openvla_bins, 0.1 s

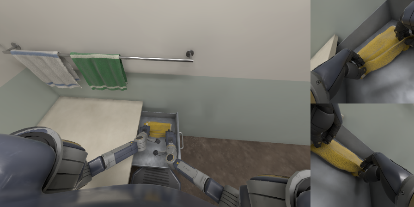R 97 253 825, 3 15 99, 4 -99 15, 2, tips 17 43 123, 22 61 126, 4 59 126, -12 53 121, -27 55 109. L -60 241 835, 1 51 86, -9 86 -51, 3, tips 17 -42 122, 21 -61 126, 4 -61 125, -13 -55 122, -28 -56 109. Base. Head 9 54. Camera 1526, 0 -58 -81

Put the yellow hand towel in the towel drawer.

128 124 130 128 128 128 0 128 128 128 128 128 128 128 128 128 128 128 128 128 128 128 128 125 130 128 128 128 0 128 128 128 128 128 128 128 128 128 128 128 128 128 128 128 128 128 128 128 128
